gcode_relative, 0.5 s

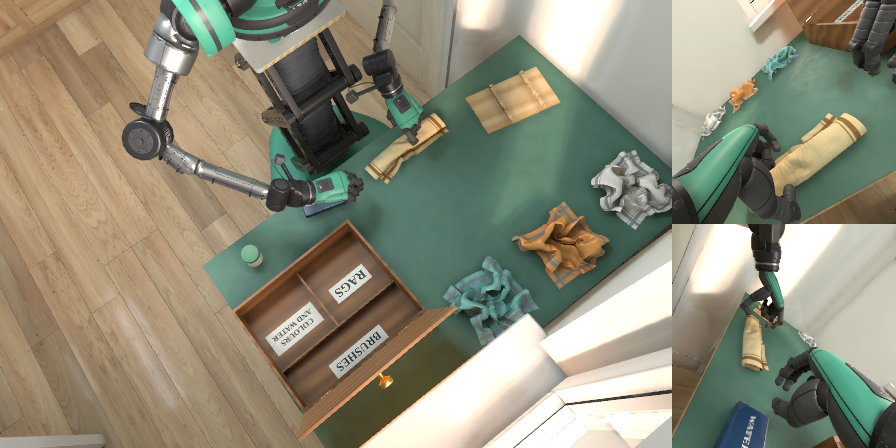R 407 -122 859, 14 36 -92, 28 88 38, 16, tips 15 31 124, 24 62 125, 6 62 125, -10 40 66, -22 39 60. L 361 89 852, 0 1 -100, -100 0 0, 32, tips 16 -14 108, 16 -79 109, 6 -44 74, -10 -40 66, -22 -39 59. Base. Camera 946 -360 2203, -34 11 -93, 59 80 -12

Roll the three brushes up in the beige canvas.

T1 G91 G1 X0.0 Y0.0 Z0.0 A0.0 B0.0 C0.0 S16.1
T2 G91 G1 X0.0 Y0.0 Z0.0 A0.0 B0.0 C0.0 S35.2
T2 M100 (thumb) 55.2 -58.8 -15.5
T2 M100 (index) 6.2 -56.0 -5.5
T2 M100 (middle) -2.6 -75.2 45.4
T2 M100 (ring) -5.4 -48.3 49.2
T2 M100 (little) -8.3 -24.0 37.7
